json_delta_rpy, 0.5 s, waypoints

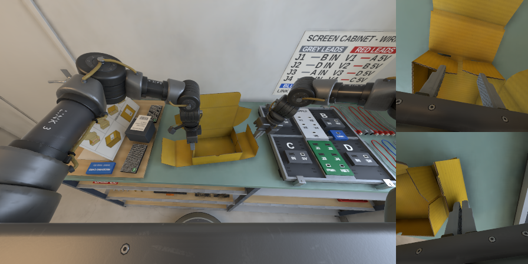R 527 -301 97, 3 23 -97, 13 -97 -23, 3. L 494 29 88, 1 0 -100, 99 11 1, 59. Base. Head 0 52. Camera 122 -1 646, 62 0 -79, 0 -100 0

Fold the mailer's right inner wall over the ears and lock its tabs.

{"right": {"position": {"x": -7.0, "y": 65.8, "z": 17.7}, "rotation": {"roll": -6.1, "pitch": -8.1, "yaw": -0.3}, "grip": 0.56}, "left": {"position": {"x": 1.2, "y": 1.4, "z": -11.0}, "rotation": {"roll": -0.3, "pitch": 0.5, "yaw": -0.2}, "grip": 0.54}}
